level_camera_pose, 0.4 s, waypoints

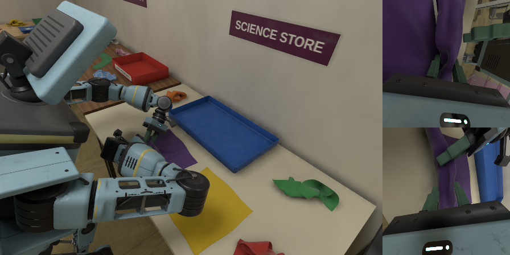R -176 652 657, 36 68 64, 60 -69 41, 37. L -187 680 731, -36 66 -66, -57 -71 -40, 28. Base. Camera 714, 1 62 79, 100 -2 0
R456663414536568564560431541037 L453670433464566434443429460028 B500500500

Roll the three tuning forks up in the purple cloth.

R457661413531573561563436544039 L453670432469572438437435457023
